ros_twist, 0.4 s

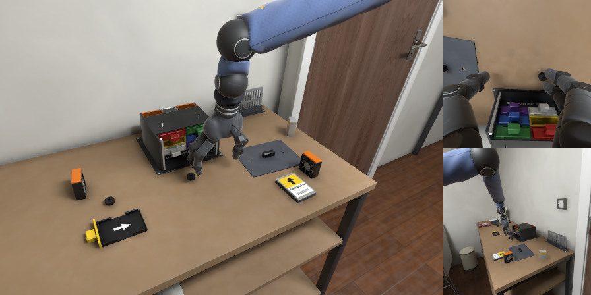R 785 -91 866, 18 1 -98, 2 100 1, 110, tips 0 -67 176, 15 65 178, -15 67 178. Base. Camera 187 274 1388, 70 -44 -56, -51 -86 4

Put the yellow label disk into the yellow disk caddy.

twist: {linear: {x: -0.156, y: -0.162, z: 0.006}, angular: {x: 0.04, y: 0.16, z: 0.01}}
gripper: {position: 0.111}
thumb: {thumb_x: 0.000, thumb_y: 0.000, thumb_z: 0.000}
index: {index_x: 0.000, index_y: 0.000, index_z: 0.000}
middle: {middle_x: 0.000, middle_y: 0.000, middle_z: 0.000}
cmd_vel: {linear: {x: -0.001, y: 0.000}, angular: {z: -0.001}}
